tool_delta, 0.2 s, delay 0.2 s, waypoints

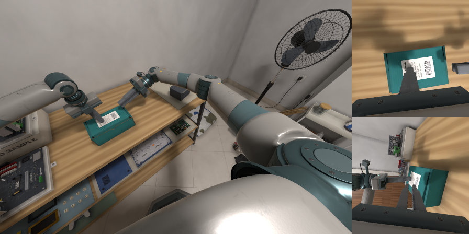R -306 466 482, -72 34 -61, 26 94 22, 12. L -408 506 395, -1 99 17, 75 -10 65, 0. Base. Head -24 50. Camera 607, 0 77 64, 100 0 0

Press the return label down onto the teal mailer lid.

R499472446500500500500 L497529514499501501500 B500500500
